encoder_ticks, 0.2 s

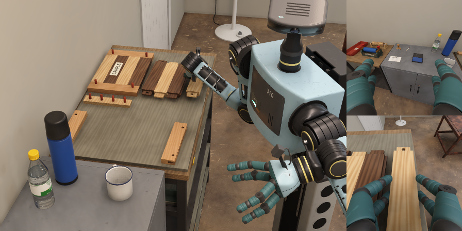R joints -16 -2 63 124 -27 -92 147, 76 -630 58, -39 -60 -69, -84 54 0, 43, tips 19 -30 131, 19 29 131, -19 31 131, -19 -31 131. L joints -11 49 67 141 -92 85 -87, 386 374 407, 90 -24 -38, -27 -96 -4, 112, tips 19 66 131, 19 -66 131, -19 -66 131, -19 66 131. Torso joints 752. Base. Camera 783 1071 1222, -26 -75 -60, -94 33 -1
1864,2031,2763,3454,1746,1006,3723,43,19,-30,131,19,29,131,-19,31,131,-19,-31,131,1920,2602,2813,3651,999,3009,1054,112,19,66,131,19,-66,131,-19,-66,131,-19,66,131,752,0,0,2048

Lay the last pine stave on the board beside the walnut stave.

1863,2019,2757,3436,1742,1033,3735,43,19,-30,131,19,30,131,-19,-1,120,-19,0,122,1920,2602,2814,3651,999,3010,1053,112,19,66,131,19,-66,131,-19,-66,131,-19,66,131,752,0,0,2048
